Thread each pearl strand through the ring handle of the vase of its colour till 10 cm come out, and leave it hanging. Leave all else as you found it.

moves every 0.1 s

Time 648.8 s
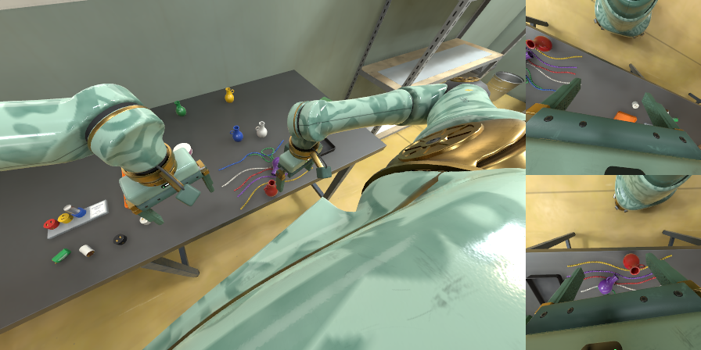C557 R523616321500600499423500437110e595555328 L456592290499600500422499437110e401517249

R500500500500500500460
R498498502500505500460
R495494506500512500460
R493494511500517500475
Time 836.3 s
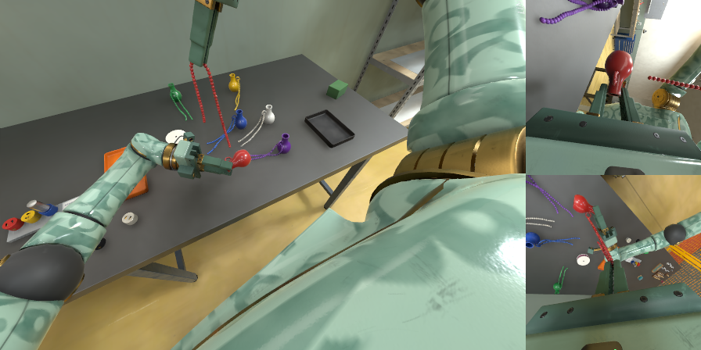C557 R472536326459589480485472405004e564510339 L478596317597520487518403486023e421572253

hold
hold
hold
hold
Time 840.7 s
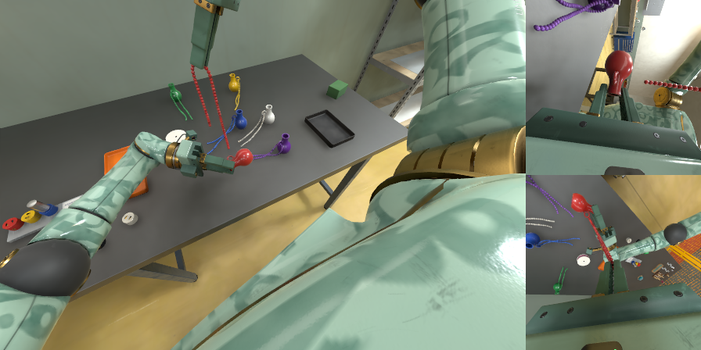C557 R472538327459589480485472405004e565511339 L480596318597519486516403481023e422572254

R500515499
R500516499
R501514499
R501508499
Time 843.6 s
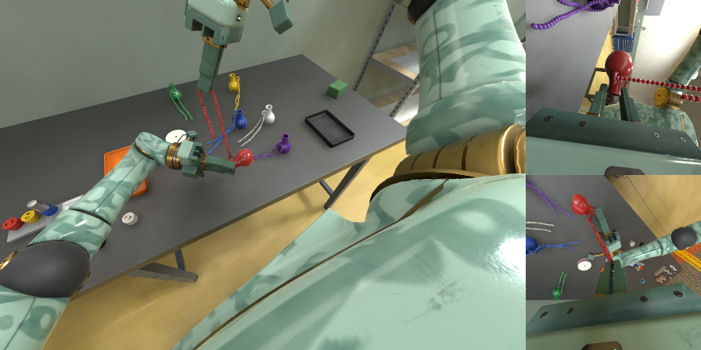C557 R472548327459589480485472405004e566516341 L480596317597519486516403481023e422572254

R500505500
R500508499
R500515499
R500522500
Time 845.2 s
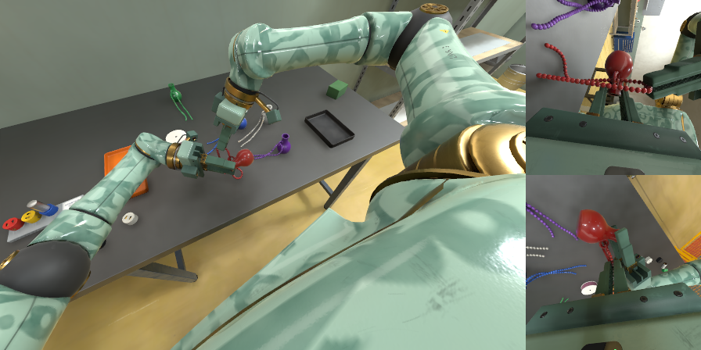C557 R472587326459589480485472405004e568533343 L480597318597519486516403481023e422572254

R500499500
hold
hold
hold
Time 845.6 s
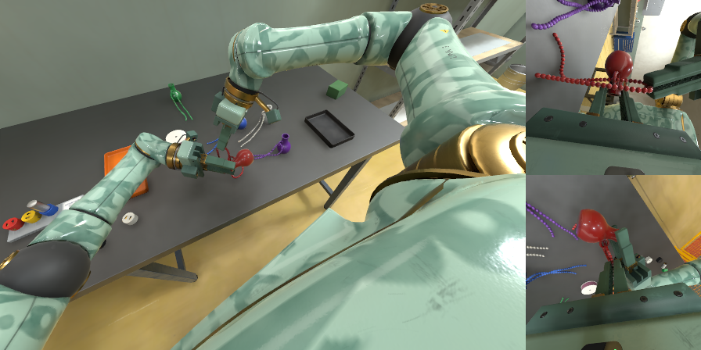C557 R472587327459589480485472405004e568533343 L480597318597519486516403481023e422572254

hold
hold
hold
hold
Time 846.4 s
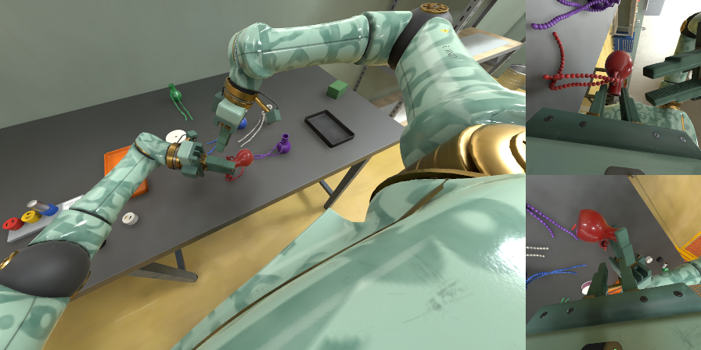C557 R472586327459589480485472405022e568533343 L480597318597519486516403481023e422572254

R503497500 L501499500
R509488502 L503498500497499501500
R518478502 L507497500494497503500
R530471500 L511496501489495505500
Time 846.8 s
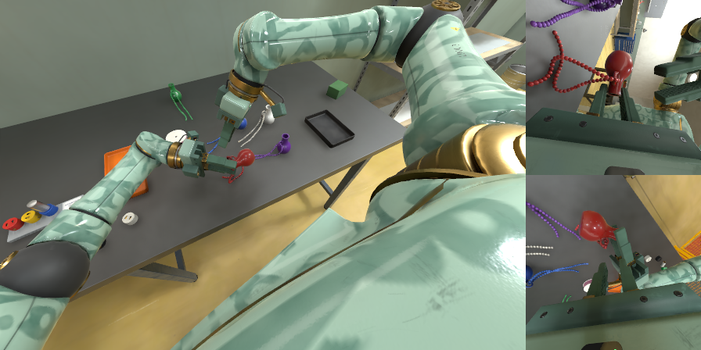C557 R476582327459589480484472405022e572531342 L482596318597521487519403486023e422572253

R539471497 L513494502485493506500
R541476495500499500500 L513491503484492506500
R537483494 L511490504484492506500
R524491495 L509489504484492506500
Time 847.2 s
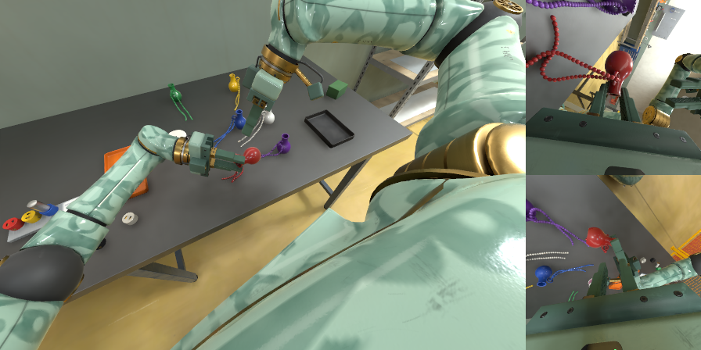C557 R491572326458589480485472405022e587530335 L487593319596528492528405511023e420572253

R513496497 L507490504484491506500
L505491503484491506500
L504492502484490505500
L503493501484490505500
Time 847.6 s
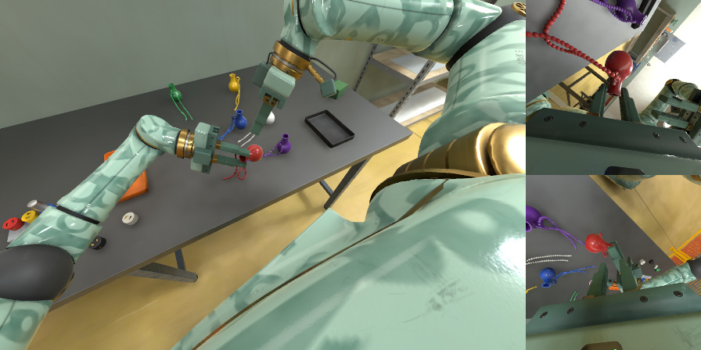C557 R495571326459589480485472405022e590531333 L489590321594535498534413537023e417570252

L502495500484490505500
L502497499484490504500
L502499498485489504500
L502501497485489504500
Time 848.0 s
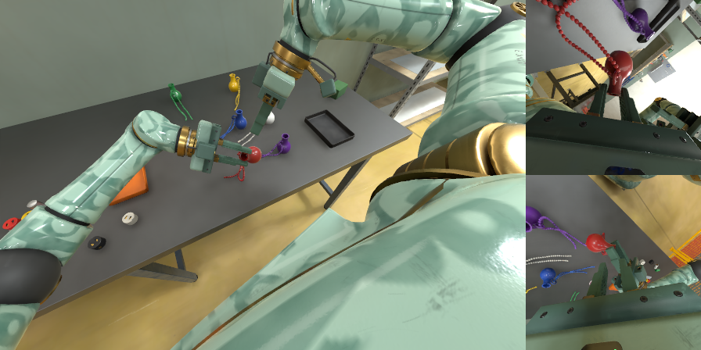C557 R495571326459589480485472405022e590531333 L490589321591542503532427561023e414569251

L502503496485489504500
L503505495485488504500
L505505495485488504500
L507506495485488503500
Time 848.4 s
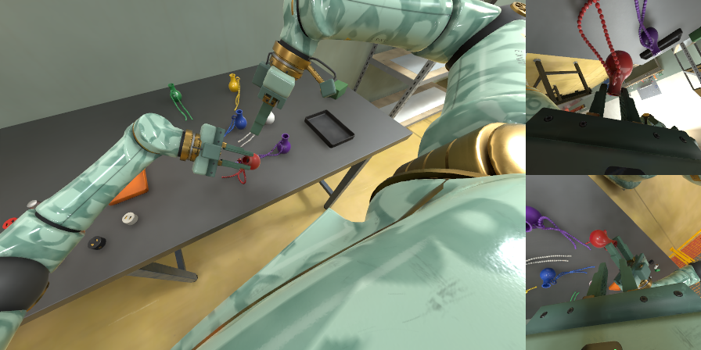C557 R495571326459589480485472405022e590531333 L492591319587549508523445580023e412568250

L509508495485488503500
L511509495485487503500
L513508496486487503500
L516508497487486502500
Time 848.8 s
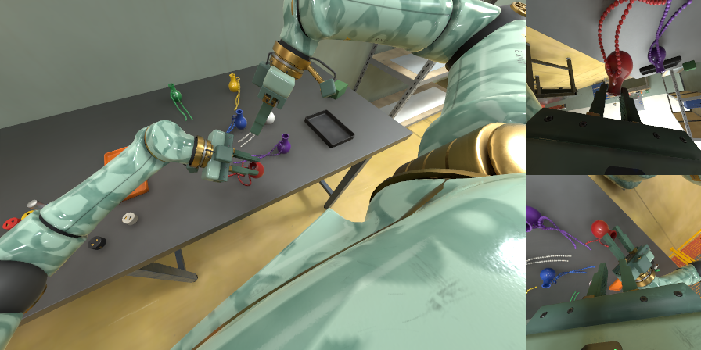C557 R495571326459589480485472405022e590531333 L496595317582555513509464593023e412569249

L518508497487486502500
L520508498486486502500
L521508499486486502500
L522508500487485501500e513504507
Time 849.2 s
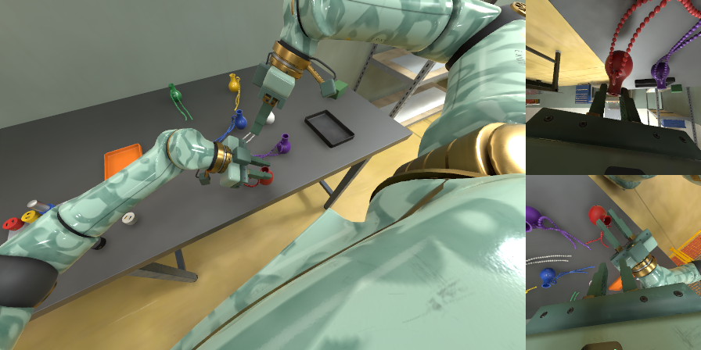C557 R495571326459589480485472405022e590531333 L504599317577561518490483598023e415569252

L522508500488485501500
L521508501489487501500
L520507502492490501500
L516508502495494500500
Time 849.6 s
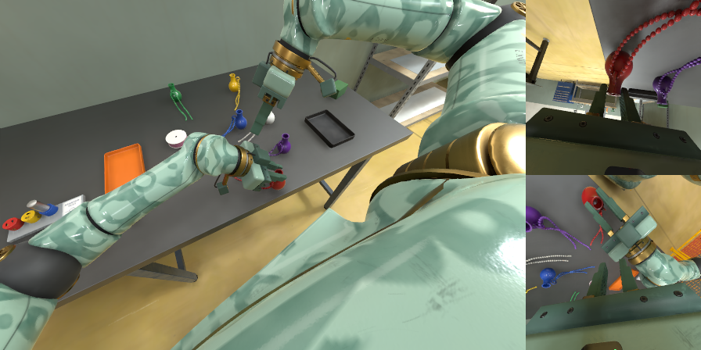C557 R495570326459589480485472405022e590531333 L513603317572565522472498596023e421570255

L510506501
L504503500
hold
hold
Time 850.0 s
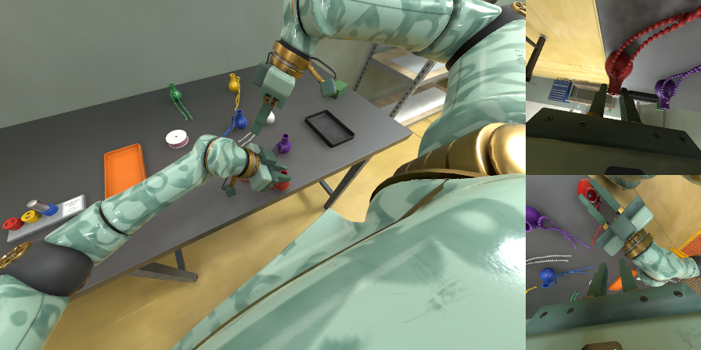C557 R495570326459589480485472405022e590531333 L516604318572565523470500595023e424571255

L501501499500500500531
hold
hold
hold
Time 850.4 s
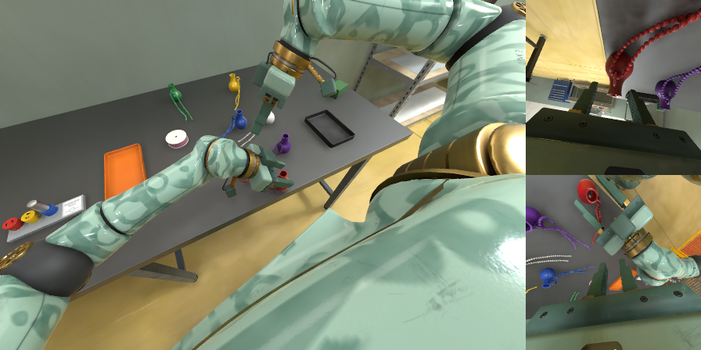C557 R495571326459589480485472405022e590531333 L516605318572565523470500595054e424571255

R501499499500500500518
R507499505 L495492498
R516498514 L487483495
R527498523 L477476488
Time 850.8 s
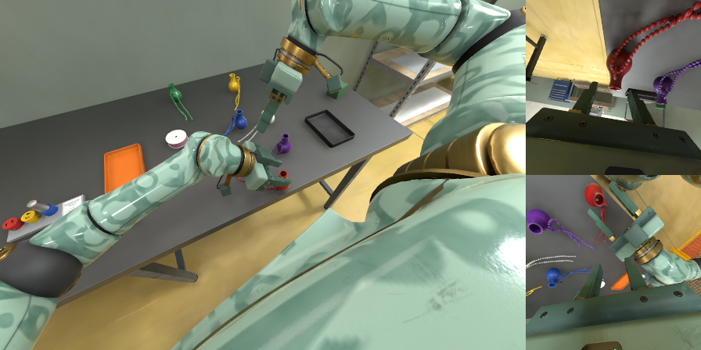C557 R499570330459589480485472405040e593532331 L512600316572565523470500595054e421569255

R535497531 L468473481
R539497535 L463472475
R542497537501500500500 L460472473
R542497536 L460473472
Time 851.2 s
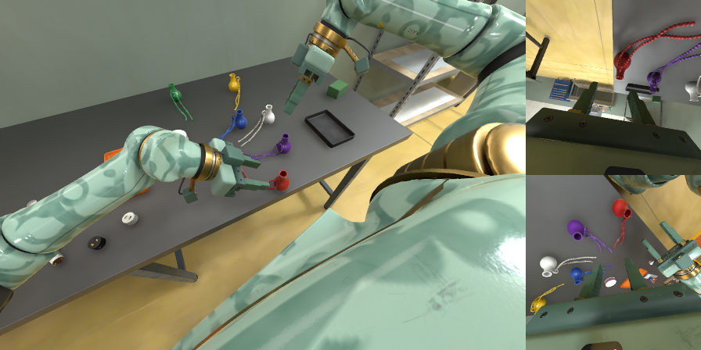C557 R516569345458589480485472405040e602535324 L496589306572565524469499595054e406564247

R541496536 L461474472
R535497531 L466477476500501501500
R528498524 L474482482
R517499515 L485489489
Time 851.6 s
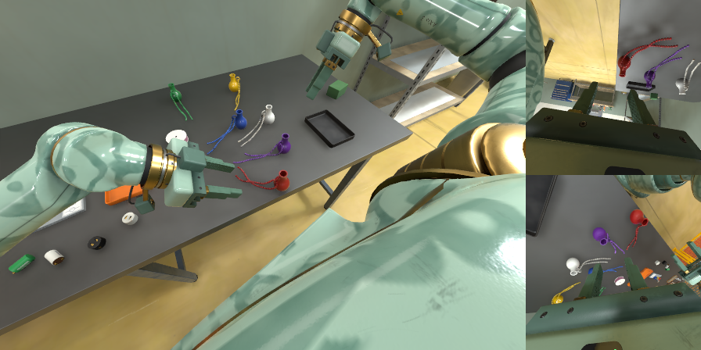C557 R530568356458589480485472405040e606536320 L484580298571566524470499595054e394559237

hold
hold
R499499499500500500500
R500499499
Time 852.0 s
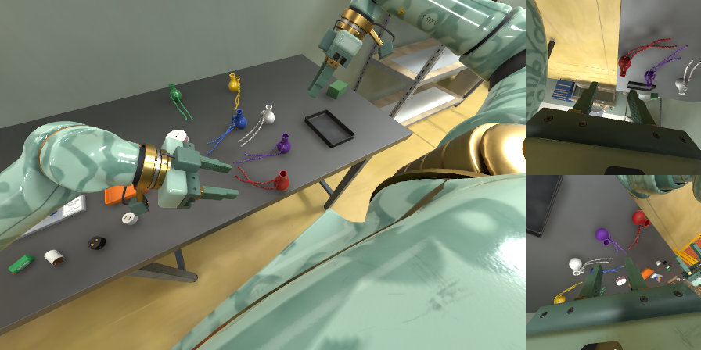C557 R530568357459589480485472405040e606536320 L483579297572566523470499595054e393559235

hold
hold
hold
hold
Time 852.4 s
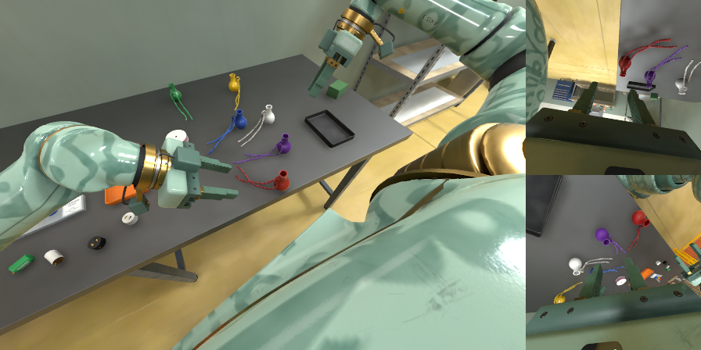C557 R530568357459589480485472405040e606536320 L483580297572566523470500595054e393559235

hold
hold
hold
hold
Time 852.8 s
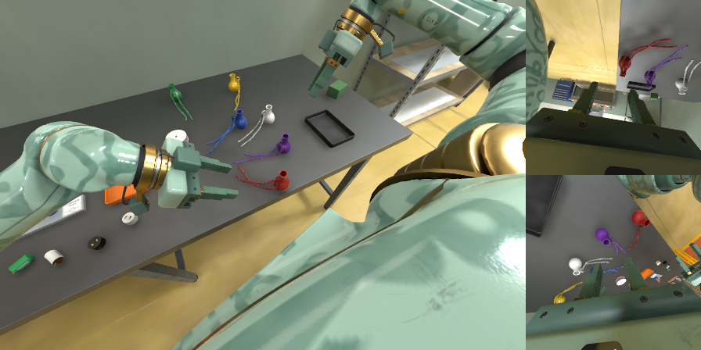C557 R530568357459589480485472405040e606536320 L483580297572566523470500595054e393559235

done
